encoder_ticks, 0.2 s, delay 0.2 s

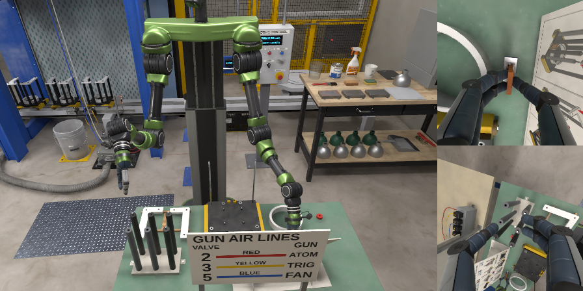R joints 13 26 110 23 -82 149, 674 -307 438, 34 -5 -94, -87 -39 -29, 38, tips 0 -28 145, 12 27 146, -12 27 146. L joints 21 21 55 18 -38 147, 613 411 50, 0 7 -100, 100 -1 0, 3, tips 0 10 145, 12 -10 147, -12 -10 146. Torso joints 748. Base. Camera 1552 48 1221, -83 1 -56, 3 100 -2
2193,2344,3296,2312,1120,3743,38,0,-28,145,12,27,146,-12,27,146,2286,2284,2678,2249,1610,3717,3,0,10,145,12,-10,147,-12,-10,146,748,0,0,2048

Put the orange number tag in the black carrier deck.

2193,2343,3297,2312,1119,3743,38,0,-28,146,12,27,146,-12,27,146,2303,2226,2882,2222,1466,3752,0,0,-5,138,12,3,141,-12,3,141,748,0,0,2048
